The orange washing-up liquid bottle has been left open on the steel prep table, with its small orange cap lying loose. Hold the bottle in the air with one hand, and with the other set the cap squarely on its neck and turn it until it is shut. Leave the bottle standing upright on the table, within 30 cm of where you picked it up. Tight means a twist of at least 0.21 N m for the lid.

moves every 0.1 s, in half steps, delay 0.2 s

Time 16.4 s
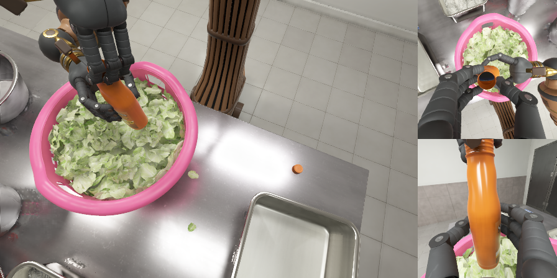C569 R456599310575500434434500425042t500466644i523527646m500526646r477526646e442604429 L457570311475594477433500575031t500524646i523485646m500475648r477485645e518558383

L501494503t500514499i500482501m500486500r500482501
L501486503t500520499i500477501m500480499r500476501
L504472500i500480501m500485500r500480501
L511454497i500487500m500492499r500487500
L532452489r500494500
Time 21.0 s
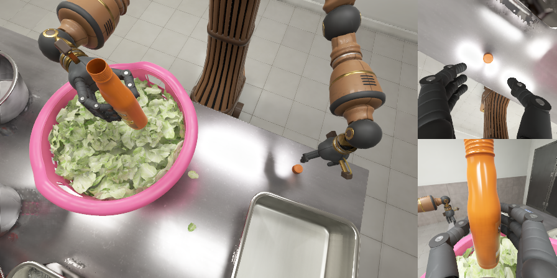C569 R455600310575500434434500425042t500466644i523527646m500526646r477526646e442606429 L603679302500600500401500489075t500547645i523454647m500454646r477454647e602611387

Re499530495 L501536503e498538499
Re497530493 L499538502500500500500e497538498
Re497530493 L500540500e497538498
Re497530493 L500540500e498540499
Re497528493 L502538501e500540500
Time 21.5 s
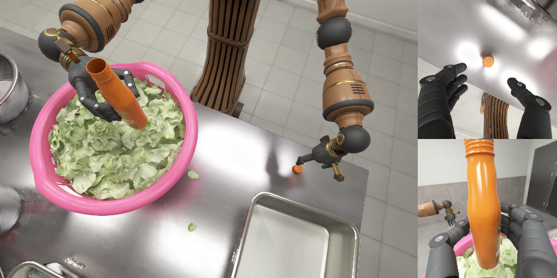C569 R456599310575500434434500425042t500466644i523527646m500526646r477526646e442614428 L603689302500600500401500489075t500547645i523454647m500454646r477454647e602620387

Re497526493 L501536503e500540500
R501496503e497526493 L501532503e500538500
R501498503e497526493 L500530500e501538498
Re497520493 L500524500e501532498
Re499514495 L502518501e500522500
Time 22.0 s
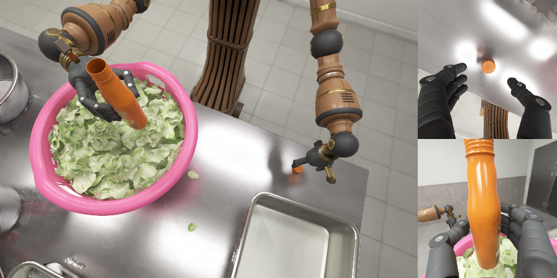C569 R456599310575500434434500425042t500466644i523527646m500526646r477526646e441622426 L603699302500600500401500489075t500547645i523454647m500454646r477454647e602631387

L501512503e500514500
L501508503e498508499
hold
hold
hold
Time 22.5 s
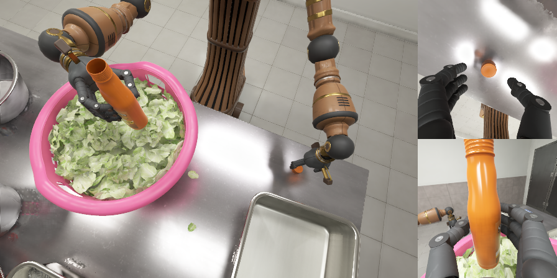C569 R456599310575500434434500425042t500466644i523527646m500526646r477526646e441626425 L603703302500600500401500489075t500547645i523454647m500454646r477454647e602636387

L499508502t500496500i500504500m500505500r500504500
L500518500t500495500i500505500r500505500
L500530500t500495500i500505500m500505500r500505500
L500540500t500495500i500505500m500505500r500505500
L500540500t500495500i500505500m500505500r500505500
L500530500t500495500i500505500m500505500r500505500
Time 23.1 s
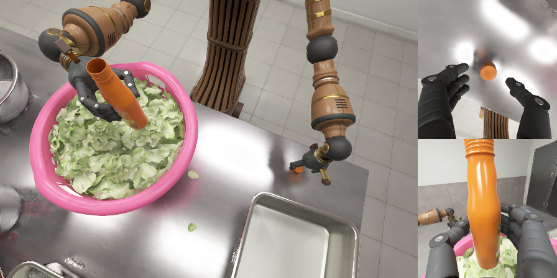C569 R456599310575500434434500425042t500466644i523527646m500526646r477526646e441626425 L603707302500600500401500489067t500543645i523458647m500458646r477458647e600636386

L502520501t500495500i500505500m500505500r500505500
L502512501t500495500i500505500m500505500r500505500
Lt500495500i500505500m500505500r500505500
Lt500495500i500505500m500505500r500505500
Lt500495500i500505500m500505500r500505500
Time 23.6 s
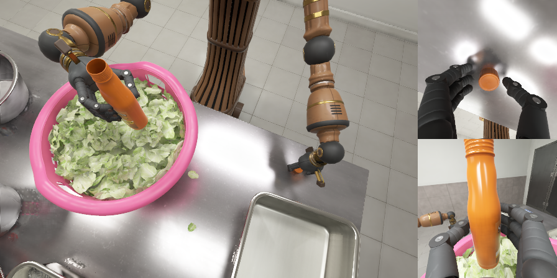C569 R456599310575500434434500425042t500466644i523527646m500526646r477526646e441626425 L603715301500600500401500489054t500537645i523465647m500465646r477465647e597635384

Lt500495500i500505500m500505500r500505500
Lt500495500i500505500m500505500r500505500
Lt500495500i500505500m500505500r500505500
Lt500495500i500505500m500505500r500505500
Lt500498500i500505500m500505500r500505500
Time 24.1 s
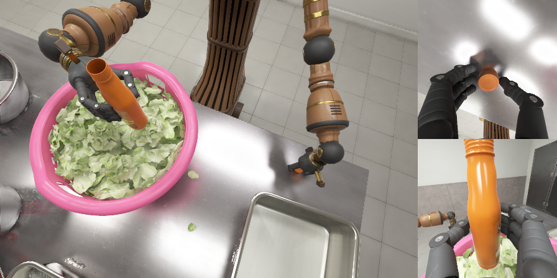C569 R456599310575500434434500425042t500466644i523527646m500526646r477526646e441626425 L603715301500600500401500489040t500531645i523472647m500472646r477472647e597635384

Lt500501500i500505500m500499500r500505500
Li500505500m500499500r500505500
Li500505500r500505500
Lt500499500i500505500r500505500
Li500505500r500505500
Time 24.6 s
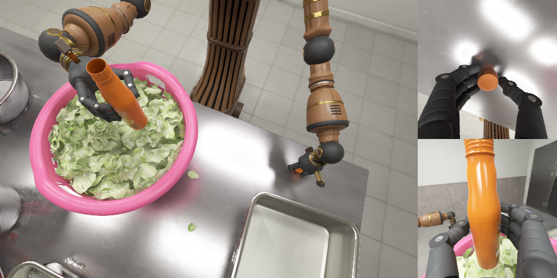C569 R456599310575500434434500425042t500466644i523527646m500526646r477526646e441626425 L603715301500600500401500489038t500529645i523479647m500474647r477480647e597635384

Li500505500r500505500
Li500505500r500505500
Li500505500r500505500
R501498503 Li500506500r500505500
L500496500i500506500r500501500
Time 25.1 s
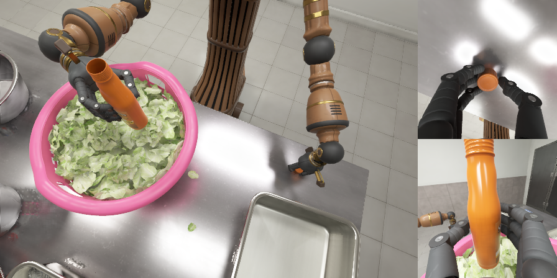C569 R456599310575500434434500425042t500466644i523527646m500526646r477526646e441626425 L603715301500600500401500489038t500529645i523486647m500473647r477486647e597635384

Re500492500 L500490500i500507500e498488499
R500498500e501484503 L501482503t500494498i500503498m500503499r500504498e498480499
Re501482503 L501474503t500485495i500507496m500508498r500509496e498474499
R501500503e501482505 L501470503t500479493i500509494m500510497r500511495e498472499
Re501478505 L500466500t500481494i500508496r500511496e498466499
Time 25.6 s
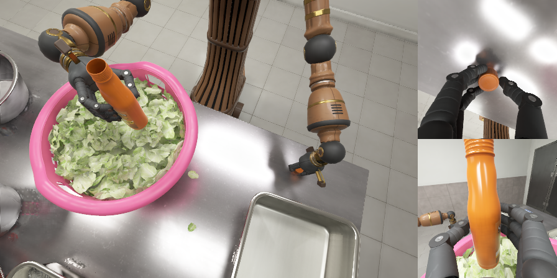C569 R456599310575500434434500425042t500466644i523527646m500526646r477526646e441624425 L603713301500600500401500489038t500530645i523491648m500474647r477489647e597633384

Re501474505 L500462500m500509498e498462499
Re501470505 L499460502r500511496e498460499
Re501468505 L501458503t500481494m500510498e500460500
R501498503e501468505 L501458503i500508497r500512495e498458499
Rt500526493i500484495r500485495e501468505 L501458503m500510497e498460499
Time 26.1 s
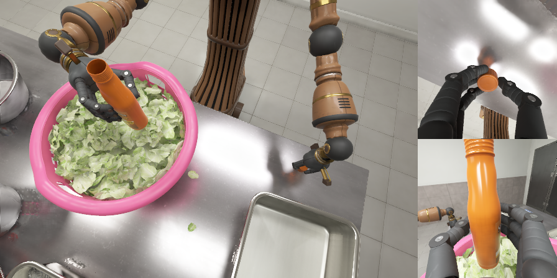C569 R456600310575500434434500425042t500466644i523527646m500526646r477526646e442618427 L603704301500600500401500489034t500527644i523492646m500475646r477490647e597624384

Re501468503 L499460502t500480493m500511497e498462499
Re501470503 L500464500e498466499
Re499474502 L502468501t500479493i500509496r500513495e499470497
R501496503e499478502 L502474501e500476500
Re500484500 L501480503t500478492m500512496e498482499
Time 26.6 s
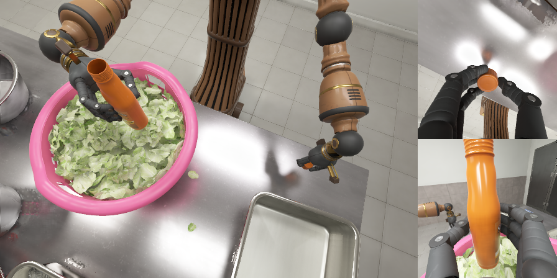C569 R456600310575500434434500425042t500466644i523526646m500526646r477525646e442609428 L603693301500600500401500489033t500527644i523492646m500475646r477490647e597613384

R501494503 L499486502r500514494e498488499
Lt500477492i500510496m500513496e498496499
hold
R500498500 Lt500476491
hold
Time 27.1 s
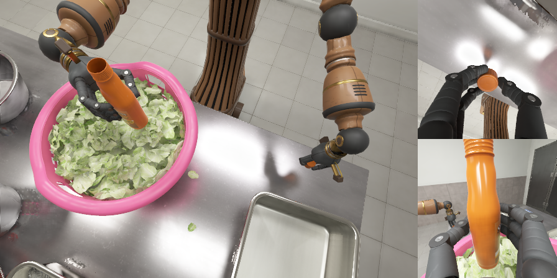C569 R456599310575500434434500425042t500466644i523526646m500526646r477525646e442605429 L603689301500600500401500489033t500527644i523492646m500476646r477490647e597608384

hold
L499482502
R499496502499500502500 L495466501
R499496502496500502500 L478442498496498502500
R498498499496500502500 L456420495495498504500
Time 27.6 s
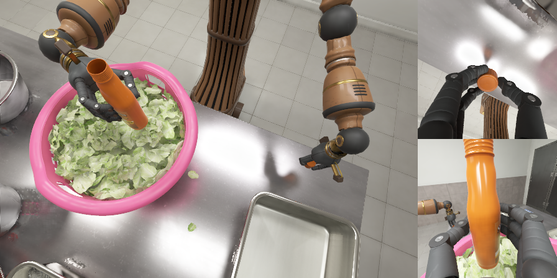C569 R455600310575500434434500425042t500466644i523526646m500526646r477525646e442605429 L602687301500600500401500489033t500526644i523493646m500476646r477490647e597609385

R497498498495500504500 L434406493493496508500
R492496498492502505500 L415402490489494510500
R490498497491502506500 L404404489487490513500
R491500495491502506500 L402408487488488516500m500514496r500515493
R492498493490502508500 L401410489489486519500
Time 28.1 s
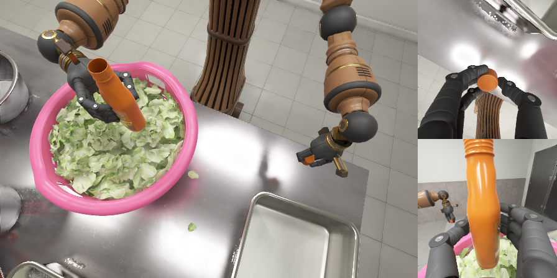C569 R455599309575499434434495425042t500466644i523526646m500526646r477525646e442604428 L588666299496600493401495486033t500526644i523493646m500476646r477490647e600612389

R492498493489504507500 L400410488488486521500
R492498493489504507500 L401410489488486521500
R493498496490502508500 L400410491489486519500
R493498496490502508500 L400408491490486517500
R493498496491502506500 L400410491491486515500
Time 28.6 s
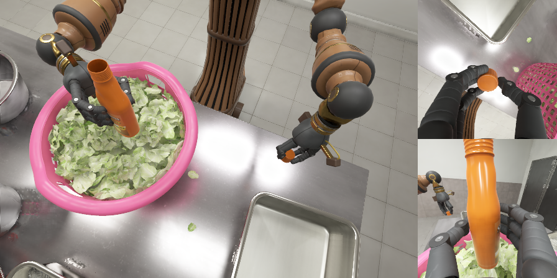C569 R452600307573498432433484428042t500466644i523526646m500526646r477525646e440602427 L564644296482597481405478477033t500526644i523493646m500476646r477490647e592613386

R493498496492502505500 L400410491491486515500
R495496497492502505500 L399410493493486515500
R497498498494502506500 L399408497494488513500
R497498498495500504500 L400408503495488511500
R498498499496500502500 L400408507497486510500
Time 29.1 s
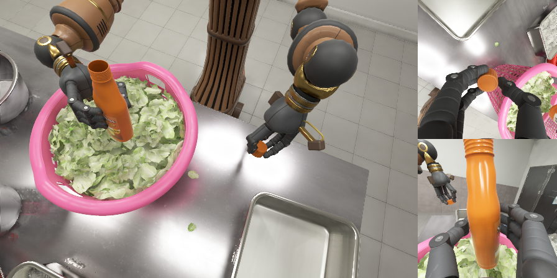C569 R450600305572497431433473431042t500466644i523526646m500526646r477525646e439600426 L533617292471590469415461466033t500526644i523493646m500476646r477490647e573608381

R498496499496500502500 L400408514497486510500
L401408524498488508500
Ri500485496r500487497 L403410532499488506500
L404412542501490505500
L406416551502490504500
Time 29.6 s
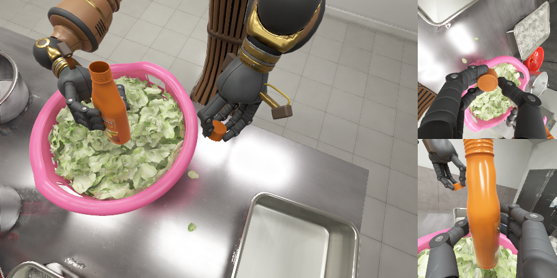C569 R450600304572496431433469432042t500466645i523526646m500526646r477525646e439598425 L506592295467586462423452457033t500526644i523493646m500476646r477490647e549597378

L404422554503492502500
L401434555504494500500
L406450551504498498500
L416466542505500496500
L431480533
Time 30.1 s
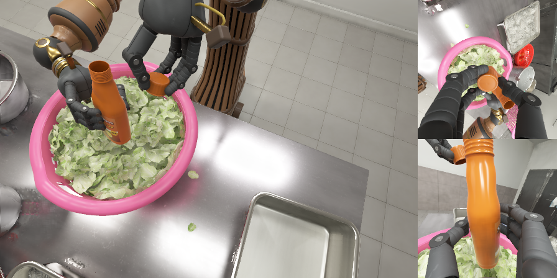C569 R450600305572496431433469432042t500466645i523526646m500526646r477525646e439598425 L479571307468587462429451450033t500526644i523493646m500476646r477490647e526583382

R502498501 L445490525503500499500
L464496518
L479496511i500509496m500514495
L491498506
hold
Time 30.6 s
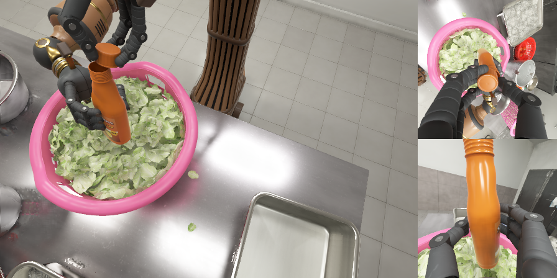C569 R450600305572496431433469432042t500466645i523526646m500526646r477525646e439598425 L461566315470589464428455448033t500526644i523493646m500476646r477490647e515573388

hold
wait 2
L496502502498500499500
L492506502497500498500
L491508499
L495506497
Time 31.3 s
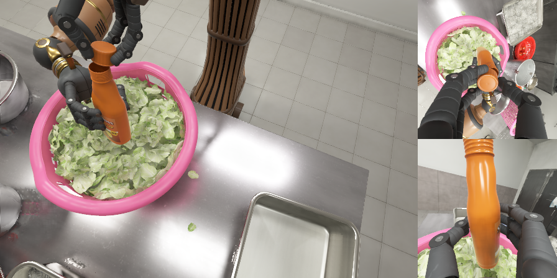C569 R450600305572496431433469432042t500466645i523526646m500526646r477525646e439598425 L460566316470588464428454448033t500526644i523493646m500476646r477490647e514573388

L496504495
L494500494
L494498494i500508497
L496498495
L495498497
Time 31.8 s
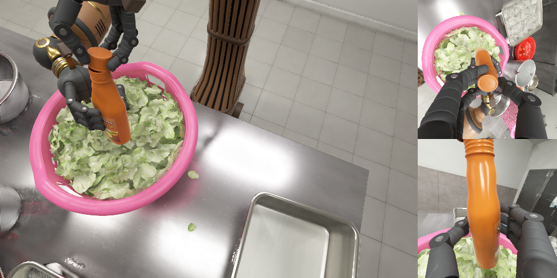C569 R450601305572496431433470432042t500466645i523526646m500526646r477525646e439598425 L457568315471588463427454449033t500526644i523493646m500476646r477490647e514572389

L495498497
L497496498
L498498499
L500502500502500497500
L500502500506498494500
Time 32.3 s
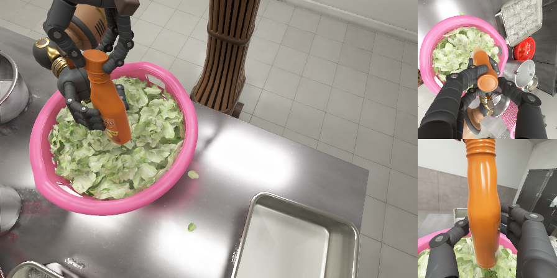C569 R449600305572496431433470432042t500466645i523527646m500526646r477525646e439598425 L456568313471588463427455449033t500526644i523492646m500475646r477490647e514570388

L500502500510498492500
L500504500511500490500
L502502501507500492500
hold
hold
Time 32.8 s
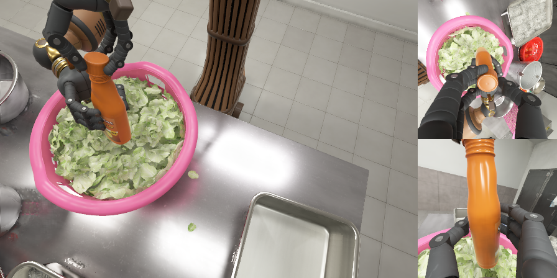C569 R449600305572496431433470432042t500466645i523527646m500526646r477525646e439598425 L456570313477592469425463445033t500526644i523492646m500475646r477490647e514564386

hold
L497504501505500496500
L496508500510500492500
Rm500485495r500486496 L498510499508500491500
L499510497506500494500
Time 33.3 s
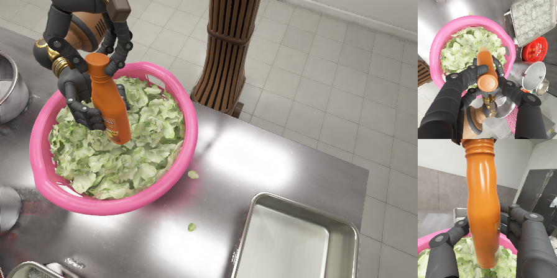C569 R450600305572496431433470432042t500466645i523526646m500526646r477525646e439598425 L456570313479594471424466444033t500526644i523492646m500475646r477490647e515561385

L500508500
L500506500500502500500
L500506500496518495500
L500506500493540489500
L499506502489566484500
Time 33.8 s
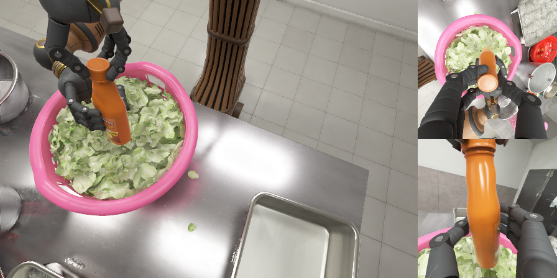C569 R449601305572497431433469432042t500466645i523526646m500526646r477525646e439598425 L456572312484596476422473443033t500526644i523492646m500476646r477490646e515555385

L500504500486584480500
L500504500486592477500
L500504500484594476500
L501504503484594476500
L501504503486594477500
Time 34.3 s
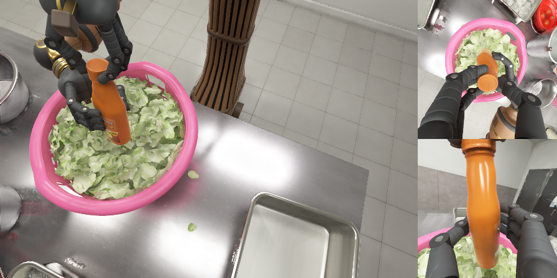C569 R449601305572496431433470432042t500465645i523526646m500526646r477525646e439598425 L455572312484596476401484502033t500526644i523492646m500476646r477490646e515554384

L499506502486594477500
L500506500484594476500
L499506502484594476500
L499506502486594477500
L499506502486594477500
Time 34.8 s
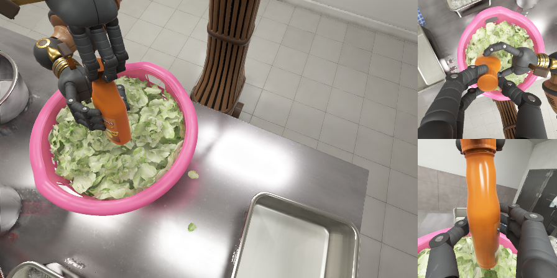C569 R449601305572496431433470432042t500465645i523526646m500526646r477525646e439598425 L455572312484596475438510578033t500526644i523492646m500476646r477490646e515554384

L501506503484594476500
L501506503484594476500
L501506503487594476500
L501506503487594476500
L501506503484594476500
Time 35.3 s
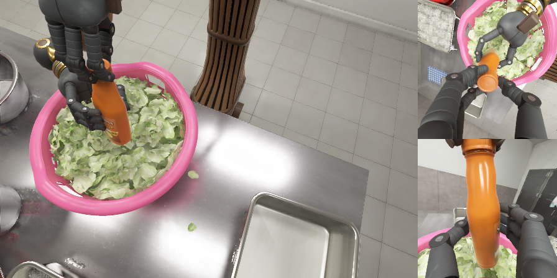C569 R450601305572496431433470432042t500465645i523526646m500525646r477525646e439598425 L455572312484595475522528593033t500526644i523492646m500476646r477490646e515555385

L501506503484594476500
L501506503485594475500
L502506501485594475500
L502506501487594476500
L502506501487594476500
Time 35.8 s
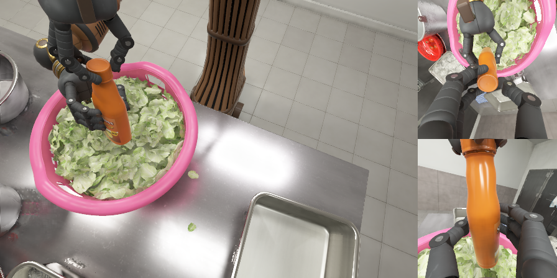C569 R450601305572496431433470432042t500465645i523526646m500525646r477525646e439598425 L455573312484596475590525537033t500526644i523492646m500476646r477490646e515555385

L502506501484594476500
L501506503484594476500
L501506503484594476500
L502504501485594475500
L502506501485592475500
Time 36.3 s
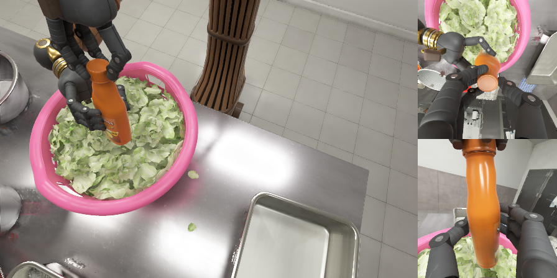C569 R450601304572496431433470432042t500465645i523526646m500525646r477525646e439598425 L455573312484596476587503451033t500526644i523492646m500476646r477490646e515555385

R502494504499500502500 L502504501485584479500
R502496504t500528492i500487497m500487497 L502506501487572483500
L502504501490556485500i500512495m500515495r500511495
L502504501493544489500i500515494m500515496r500507497
L499504502495526492500
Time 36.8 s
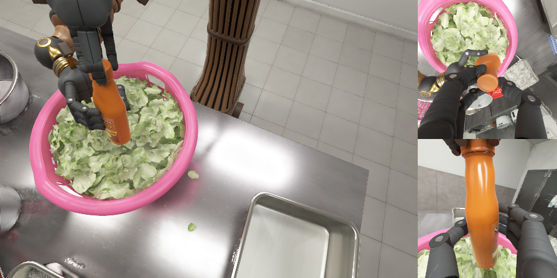C569 R449601304571496430432469433042t500464645i523525645m500524645r477524646e439599426 L455573312484596476527481406033t500526644i523489647m500476645r477495645e515556385

L499504502498512496500r500504498
hold
hold
hold
Li500517493r500503498
hold
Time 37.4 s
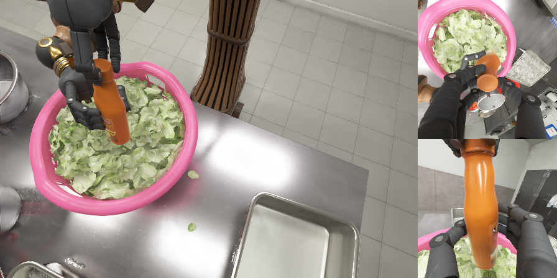C569 R449601304570496429432469434043t500464645i523525645m500524645r477523645e440600426 L455573312485596476509477403033t500526644i523488647m500476645r477497644e515555385

hold
Lr500502499
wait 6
Li500518492r500501500
hold
Ri500489497m500489497r500489497
hold
Rt500520496i500493499m500493499r500493499
Rt500505499i500498500m500498500r500498500
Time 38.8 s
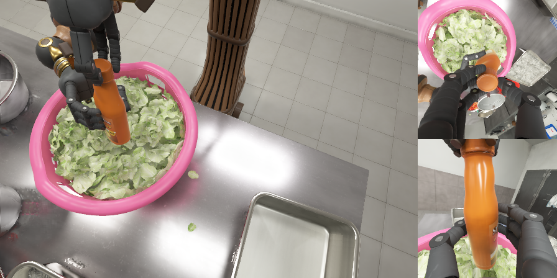C569 R449601304570496429432469434043t500464645i523525645m500524645r477523645e440600426 L455573312485596476509477403033t500526644i523489647m500475645r477496644e515555385

R500494504t500499500i500501500m500501500r500501500
Rt500498500i500502500m500502500r500503500
Rt500498500i500503500m500503500r500504500
Rt500497499i500507500m500507500r500507500
R501502503t500487499i500518501m500518501r500518501
